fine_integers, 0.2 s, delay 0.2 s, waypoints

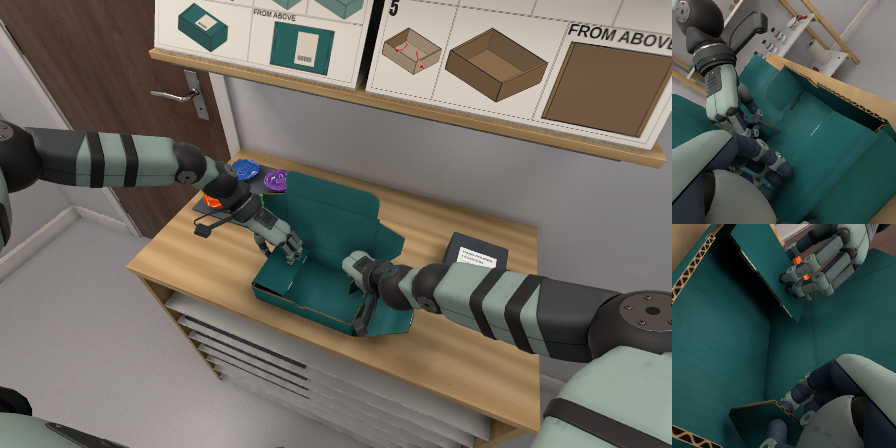R 524 -45 38, 27 -1 -96, 49 86 13, 0, tips 14 31 90, 16 42 92, 6 38 53, -9 36 47. L 502 126 64, 0 -9 -100, 1 100 -9, 41, tips 13 -15 104, 17 -68 105, 3 -70 105, -11 -65 102. Base. Camera 153 -125 645, 62 22 -75, 36 -93 2
52410,-4544,3819,7525,27768,944,0,1423,3060,8961,1600,4227,9192,565,3754,5282,-908,3589,4670,50235,12557,6371,185,31376,-1368,4121,1275,-1521,10420,1738,-6786,10486,298,-7020,10470,-1057,-6525,10185,0,0,0

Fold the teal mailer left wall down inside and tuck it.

52492,-4619,3327,7520,27818,912,35,2000,5190,7847,2316,2025,6693,565,3757,5276,-910,3592,4662,50402,12569,6402,200,31393,1160,2744,1377,-2461,10322,1738,-6131,10493,297,-6468,10479,-1057,-6271,10185,-15,20,2
